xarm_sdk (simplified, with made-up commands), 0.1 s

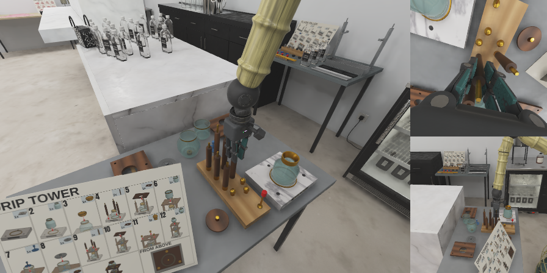R 625 -382 915, 0 -1 -100, 45 89 -1, 18. Camera 480 78 1382, 39 -67 -64, -87 -50 0
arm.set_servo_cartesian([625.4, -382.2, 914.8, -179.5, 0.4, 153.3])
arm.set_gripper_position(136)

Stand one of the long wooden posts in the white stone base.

arm.set_servo_cartesian([625.4, -382.3, 918.0, -179.5, 0.4, 153.4])
arm.set_gripper_position(0)
